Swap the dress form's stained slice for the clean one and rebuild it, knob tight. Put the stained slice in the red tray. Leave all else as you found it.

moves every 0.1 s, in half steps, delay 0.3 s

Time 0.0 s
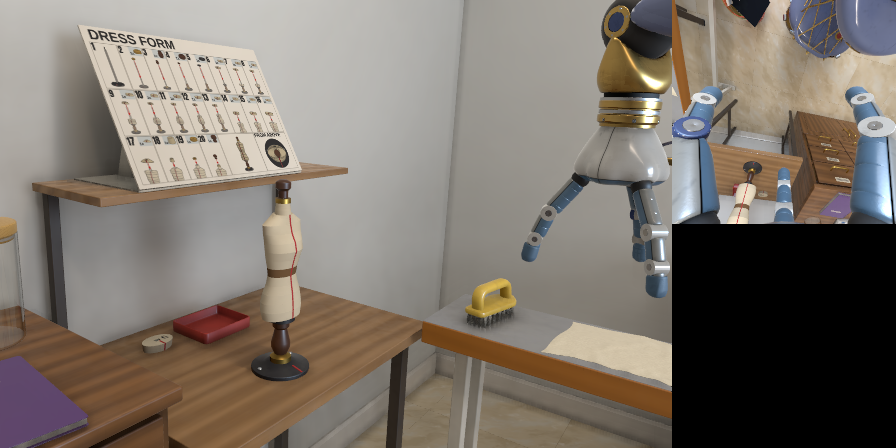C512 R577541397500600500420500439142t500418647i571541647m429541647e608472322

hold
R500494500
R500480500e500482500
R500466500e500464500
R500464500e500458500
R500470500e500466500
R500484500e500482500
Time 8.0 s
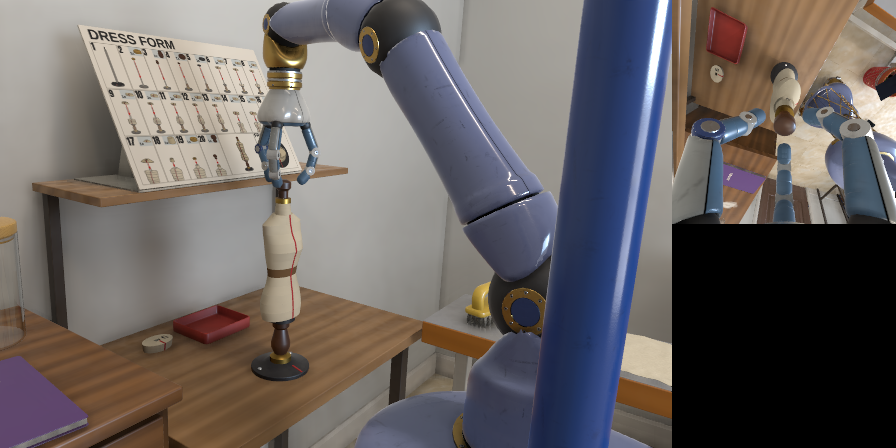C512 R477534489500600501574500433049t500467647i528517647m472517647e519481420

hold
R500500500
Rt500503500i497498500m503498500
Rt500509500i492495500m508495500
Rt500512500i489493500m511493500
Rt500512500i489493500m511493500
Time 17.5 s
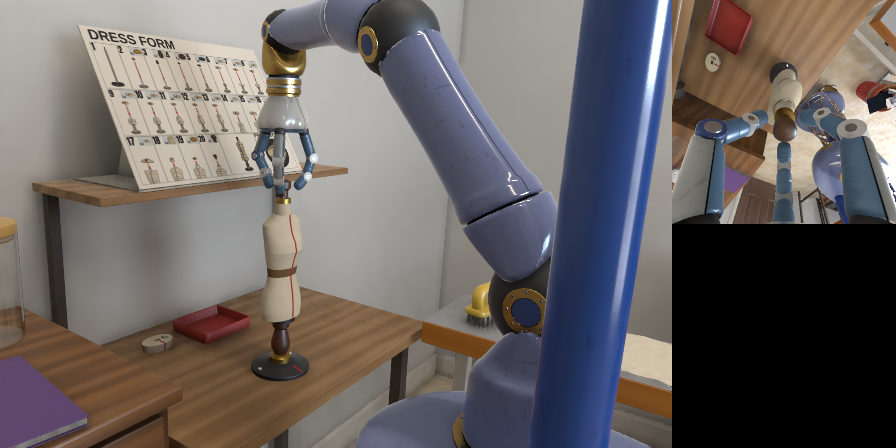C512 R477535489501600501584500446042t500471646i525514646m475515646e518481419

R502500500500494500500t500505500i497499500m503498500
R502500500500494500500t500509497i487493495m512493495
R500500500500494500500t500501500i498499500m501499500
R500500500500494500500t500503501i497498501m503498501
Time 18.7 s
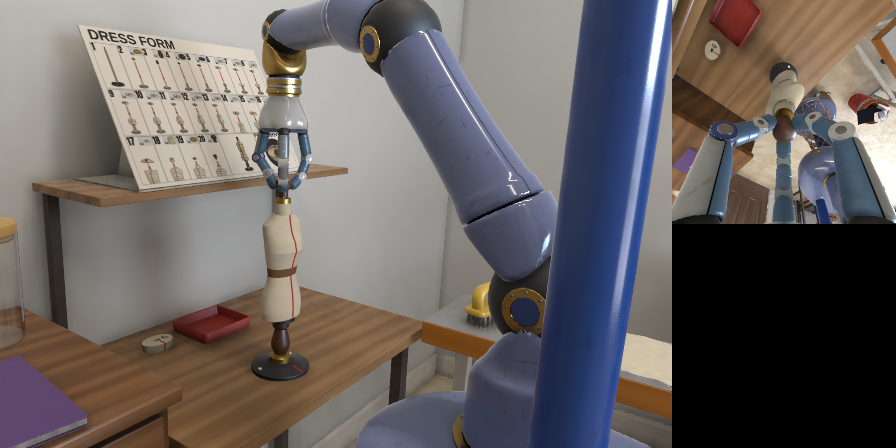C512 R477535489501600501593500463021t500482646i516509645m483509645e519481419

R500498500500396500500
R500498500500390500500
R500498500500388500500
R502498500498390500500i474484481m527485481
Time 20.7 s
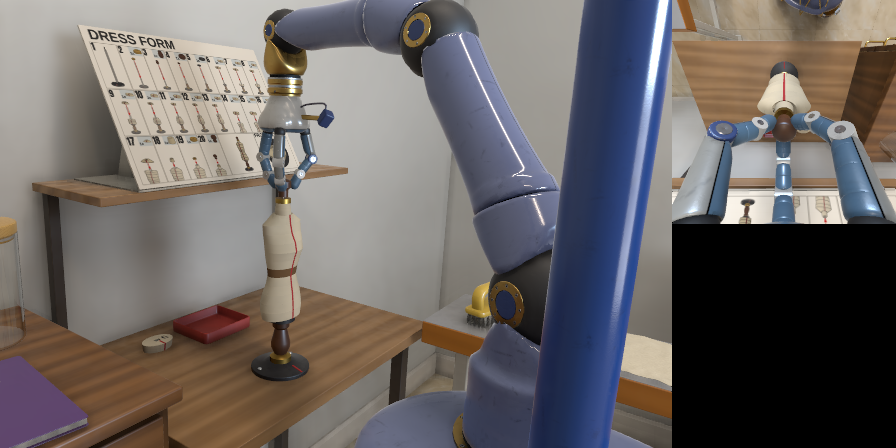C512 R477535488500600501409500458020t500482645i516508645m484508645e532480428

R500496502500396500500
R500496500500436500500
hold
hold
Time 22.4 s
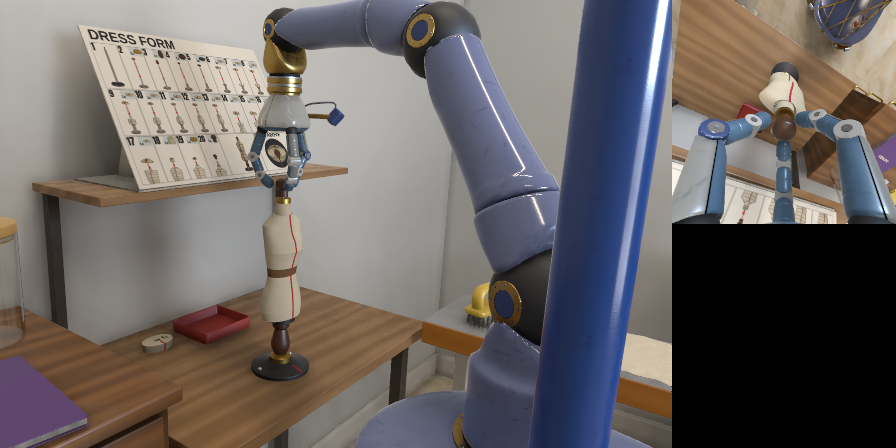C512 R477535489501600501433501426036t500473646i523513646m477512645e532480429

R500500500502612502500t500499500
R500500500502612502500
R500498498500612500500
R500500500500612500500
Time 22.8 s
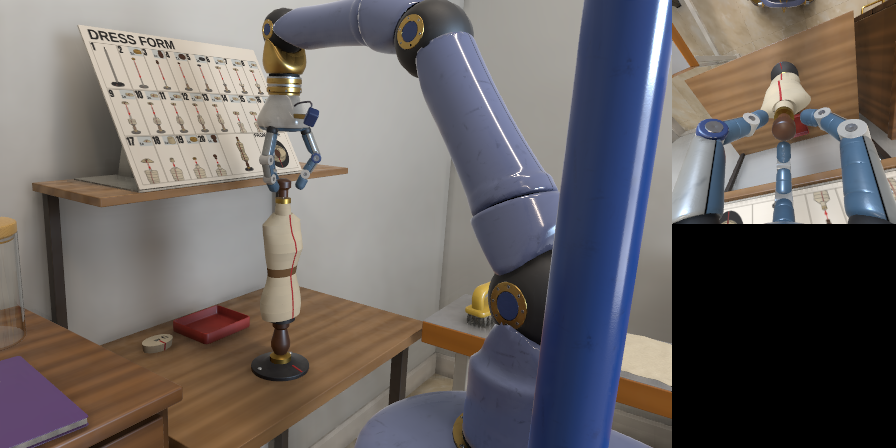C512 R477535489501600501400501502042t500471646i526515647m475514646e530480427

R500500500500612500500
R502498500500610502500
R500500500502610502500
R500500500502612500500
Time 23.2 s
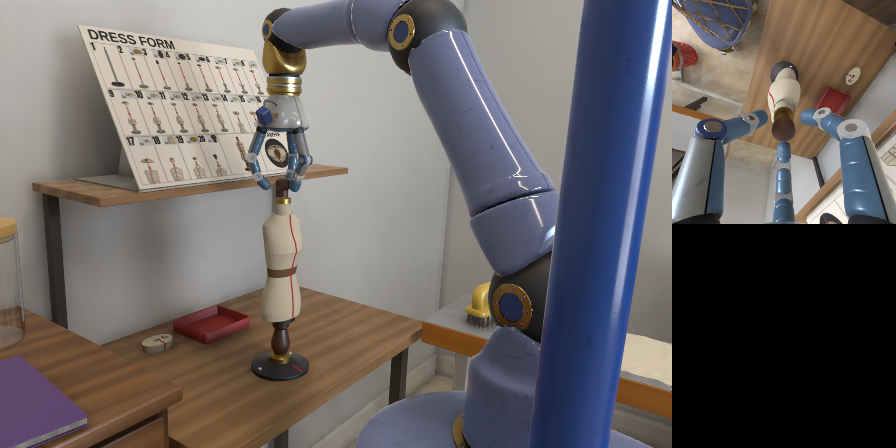C512 R477535489501600501437500577043t500471646i526515647m475514646e527480425

R500500500500610500500
R500500500500610500500
R500498500500610500500
R500498500500610500500
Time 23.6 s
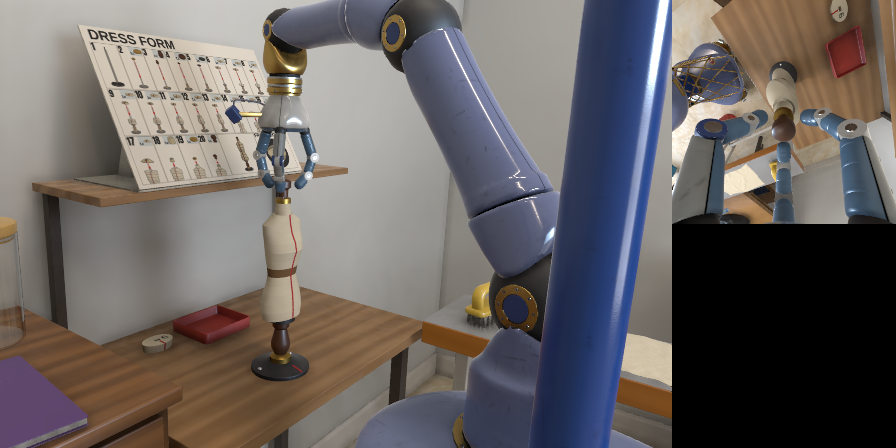C512 R477535489501600501517499599043t500471646i526515647m475514646e525479423

R500500500502612500500
R500502500502612500500
R500500498500610500500
R500500500500604500500
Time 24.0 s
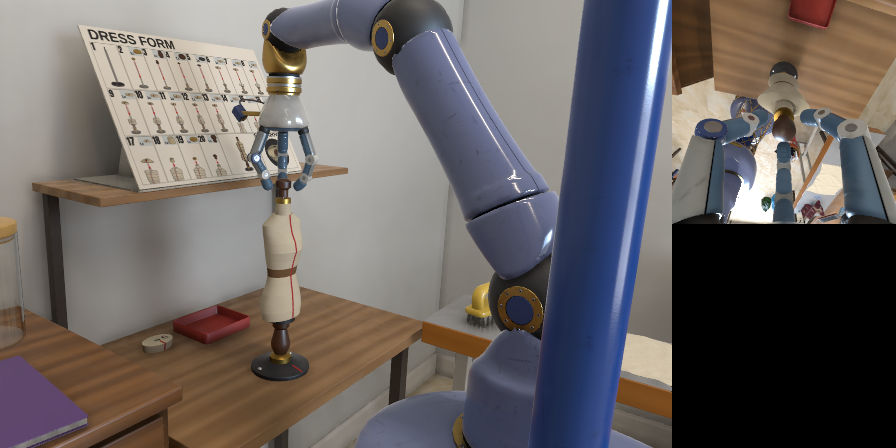C512 R477535489501600501586499552043t500470646i526515647m475514646e522480421

R500500500502562500500
R500500500500522500500
hold
hold
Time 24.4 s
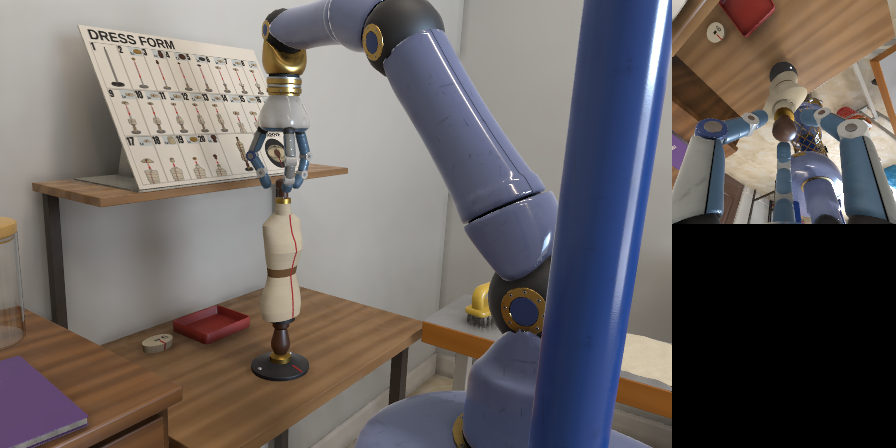C512 R477535489501600501598499480043t500470646i526515647m475514646e519481420

R500498498502496500500t500502500i497499500m502499500
R500498498502492500500t500508500i492496500m507496500
R500500500500492500500t500507500i494497500m505497500
R502500502500494500500t500509497i488493495m512493496
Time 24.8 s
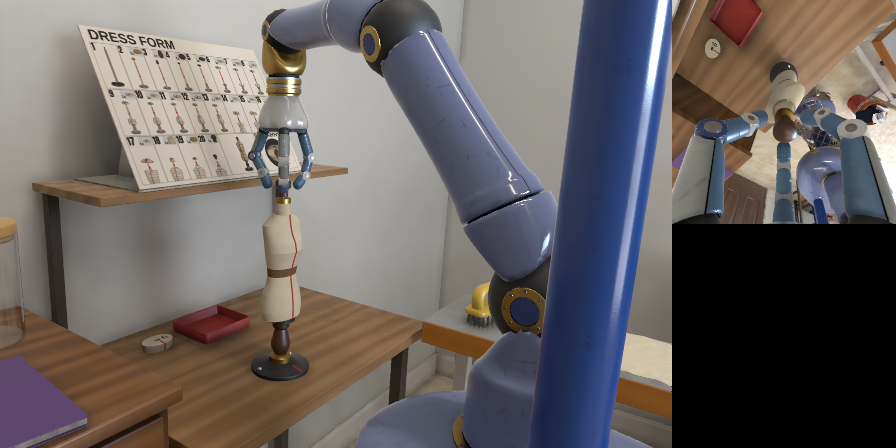C512 R477535489501600501592500461043t500470646i526515647m475514646e519481420

R500500500500494500500t500501500i498499500m501500500
R500498498500492500500t500503501i497498501m503499501
R500500500500492500500t500502499i495497498m505498498
R500500500500492500500t500516492i478488487m521488487
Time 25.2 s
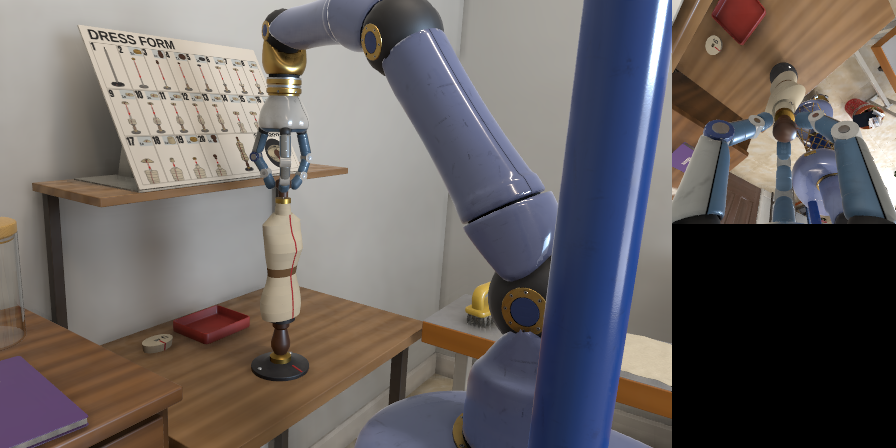C512 R477535489501600501594500466028t500478646i519511646m481511646e520480419

R500500500500482500500t500520488i473484480m527485481
R498498500500466500500t500518491i477486484m524487485
R500498500498446500500
R500498500498424500500t500519490i475485482m526486482
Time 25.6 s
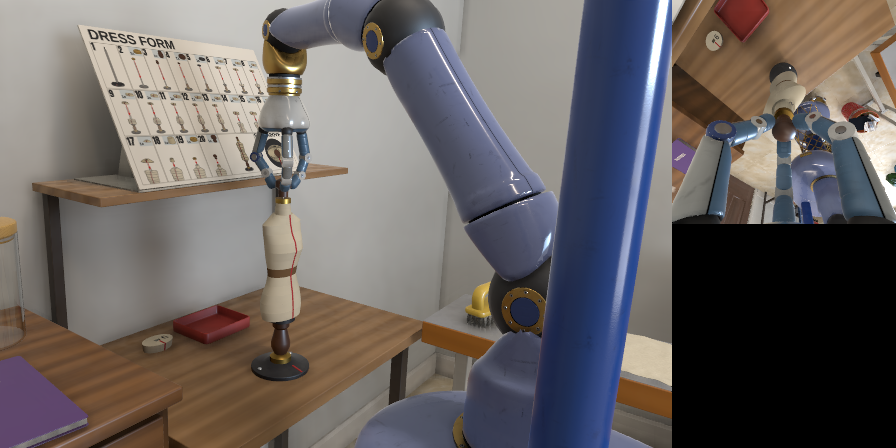C512 R477535489501600501596500472022t500481645i516510646m483509645e520480419

R500496500500406500500t500522488i471483479m529484479
R500496500500396500500t500524485i469481475m532482475
R500496500500390500500t500525484i468480473m534482473
R500496500500390500500
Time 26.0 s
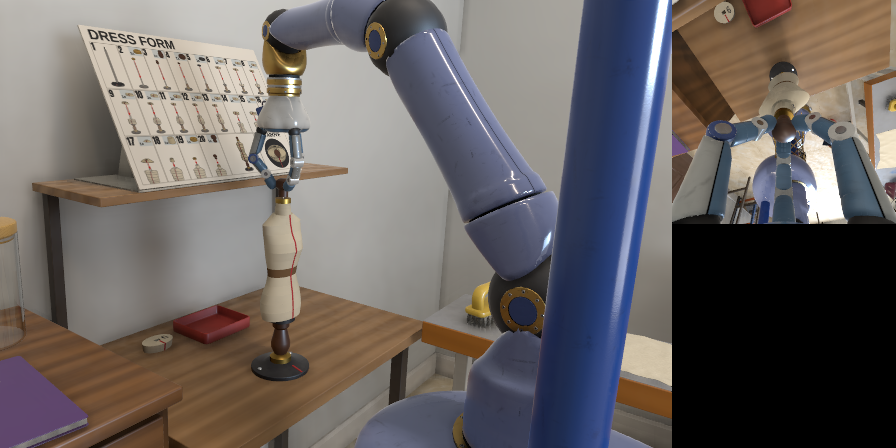C512 R477535489501600501599499513021t500482645i516510645m484509645e521480420

R500496500500390500500t500525485
R500496500498390500500
R500496500498388500500
R500496500500388500500
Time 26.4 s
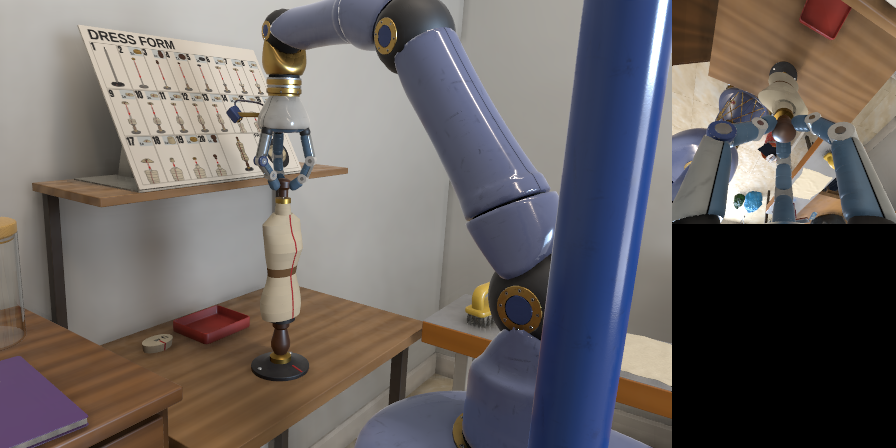C512 R477535489501600501557499582020t500482644i515510645m484509645e524480422

R500496500500388500500
R500496502500388500500
R500496502500390500500
R500496500500390500500
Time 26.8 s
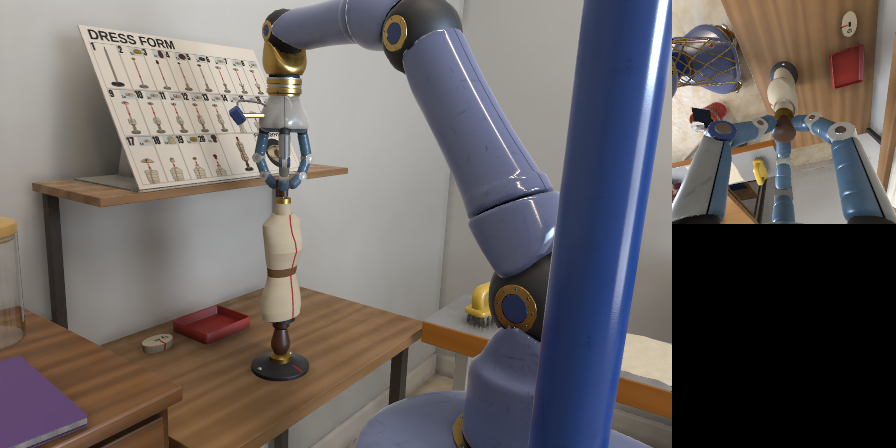C512 R477535488501600501476499597020t500482644i515509645m484509645e526479423

R500496500500388498500
R500496500500390498500
R500496500498390500500
R500496502500388500500
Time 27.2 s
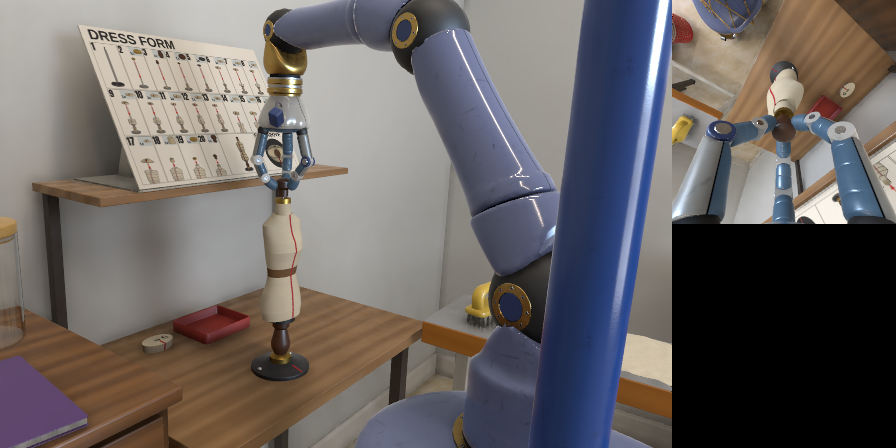C512 R477535488500600501416500554020t500482644i516509645m484509645e529479425

R500496502500388500500
R500496500500390498500e514506515
R500496500500390498500
R500496500500388500500
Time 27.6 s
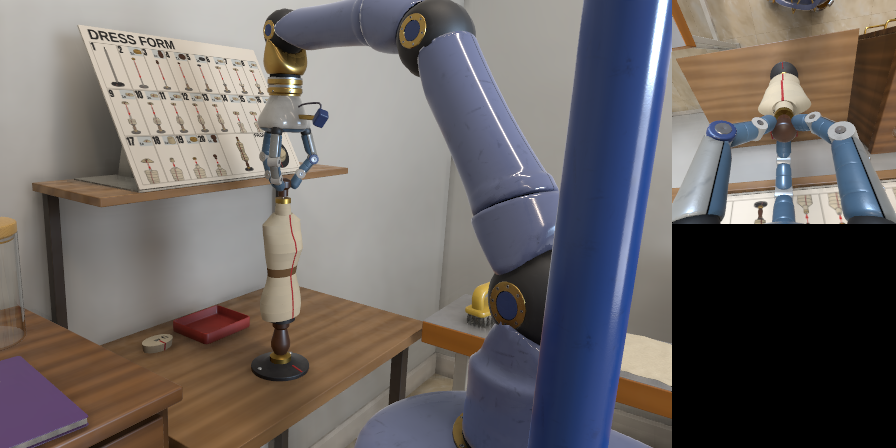C512 R477535489500600501408501461020t500482644i516509645m484509645e531480427

R500496500500388500500
R502496500500396500500
R502496500500436500500
hold
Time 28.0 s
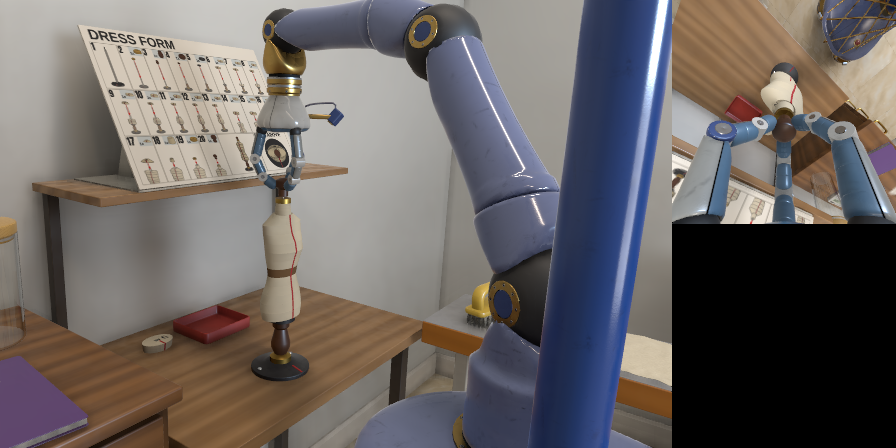C512 R477535489501600501469501405020t500482644i516509645m484509645e534481430

R500496500500498500500t500522487i471482477m531484477
Rt500517491i477485484m525488484
Rt500512494i483489489m519491489
R502496500500504500500t500504498i493496497m507497497
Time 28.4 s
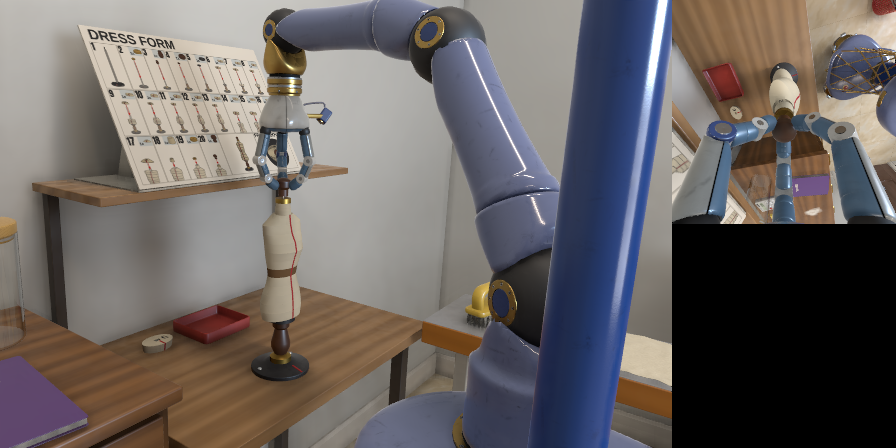C512 R477535488501600501519501402020t500482644i516509645m484509645e535481431

R502496500500508500500t500499500i499500500m500499500
R500496500500514500500i500501500m499500500
R500498500500522500500t500499500i501501500
R500500500500540500500t500498500i501501499m499500499
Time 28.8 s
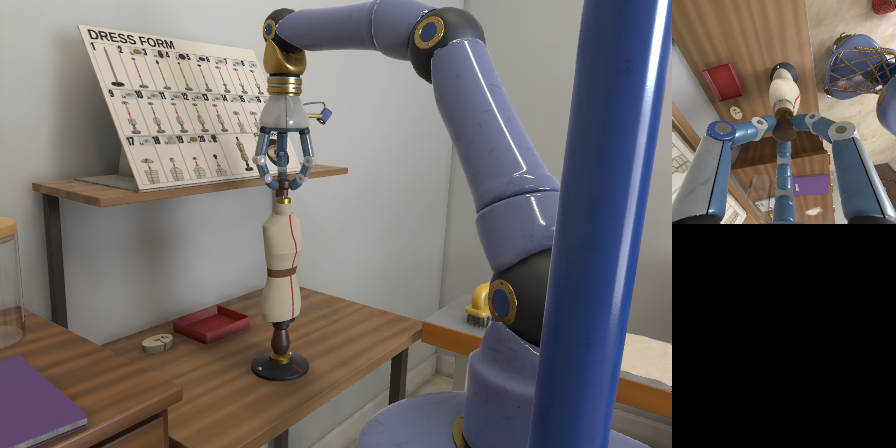C512 R477535488501600501518501402022t500481645i516509645m484509645e535481431

R500500500502562500500t500494500i506503499m495503499
R500500500502584500500t500492501i507504500m493504500
R500500500500602500500
R500500500500610502500t500496501i504502501m496502501
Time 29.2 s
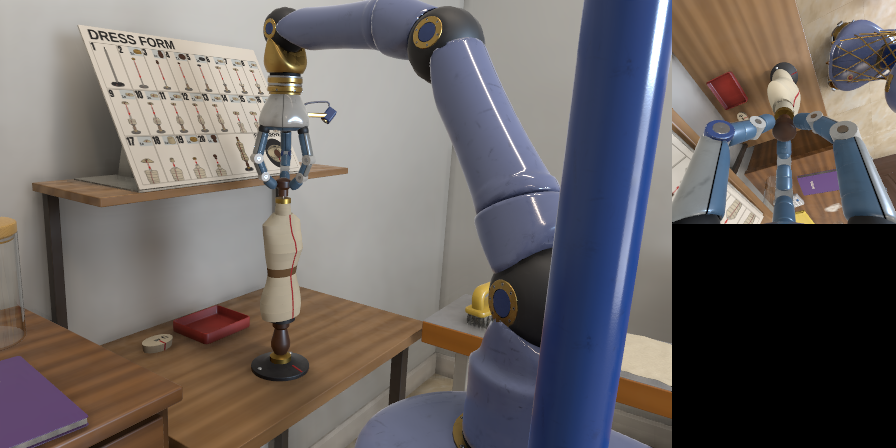C512 R477535489501600501503501400025t500480645i518510646m482511646e535481431

R500498500500612502500t500498501m498501501
R500498498500610500500
R498500500500610500500
R500500500500610500500
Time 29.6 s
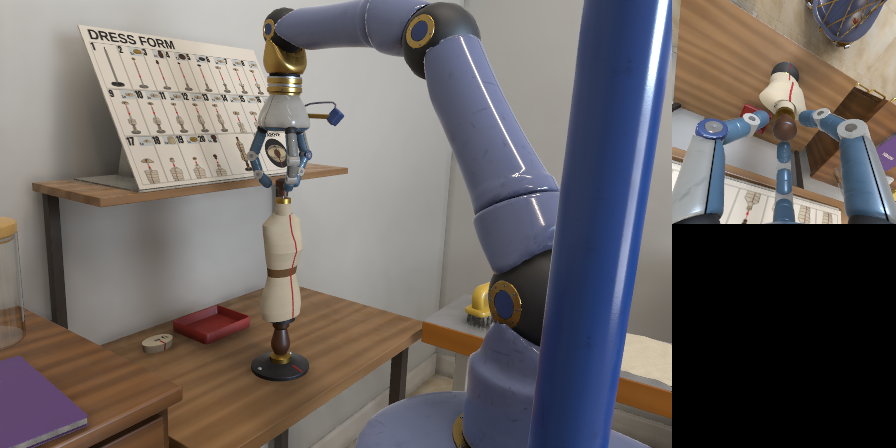C512 R477535489500600501431501428041t500472646i525514646m475514646e533480429

R502500500500612500500
R500500500500610500500
R500500500500610502500
R500500498500610502500
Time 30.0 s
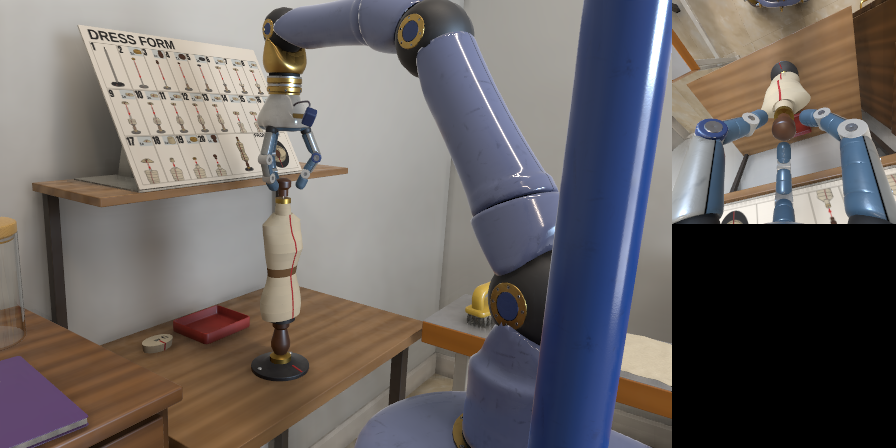C512 R477535489501600501400501506043t500471647i525514646m474515646e530480427

R500498500500612500500
R500498500502612500500
R500500500502610500500
R500500500500610500500
